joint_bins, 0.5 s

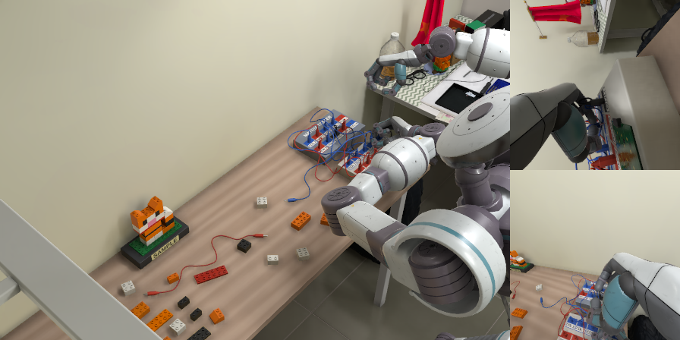R joints 91 91 -58 115 106 -47 31, 636 -396 272, -1 57 -82, 100 1 0, 7, tips 25 39 133, 26 77 135, 9 54 93. L joints 88 -19 -92 78 -11 -94 21, 650 -407 62, 72 51 -48, -61 79 -9, 0, tips 24 -45 133, 27 -69 137, 9 -56 78. Torso joints 421. Camera -244 1157 1560, 50 -54 -68, -74 -67 -1

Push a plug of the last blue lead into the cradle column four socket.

128 128 128 128 128 128 128 15 128 128 128 128 128 128 128 128 128 128 128 128 128 128 128 128 0 129 127 127 128 129 127 128 128 128 128
